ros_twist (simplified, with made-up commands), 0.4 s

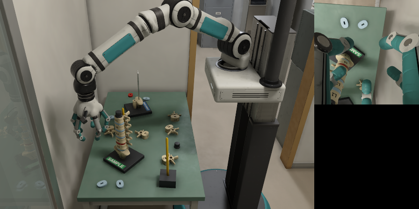R 657 344 1018, 1 0 -100, 65 -76 1, 74, tips 0 -45 147, 42 -14 146, 26 37 146, -26 36 146, -43 -14 147. Base. Camera 396 1250 1679, 1 -86 -51, -100 -1 0

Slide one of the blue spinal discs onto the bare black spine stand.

twist: {linear: {x: 0.000, y: 0.002, z: -0.054}, angular: {x: 0.00, y: 0.00, z: 0.00}}
gripper: {position: 0.074}
thumb: {thumb_x: 0.000, thumb_y: 0.000, thumb_z: 0.000}
index: {index_x: 0.000, index_y: 0.000, index_z: 0.000}
middle: {middle_x: 0.000, middle_y: 0.000, middle_z: 0.000}
ring: {ring_x: 0.000, ring_y: 0.000, ring_z: 0.000}
little: {little_x: 0.000, little_y: 0.000, little_z: 0.000}
cmd_vel: {linear: {x: 0.000, y: 0.000}, angular: {z: 0.000}}
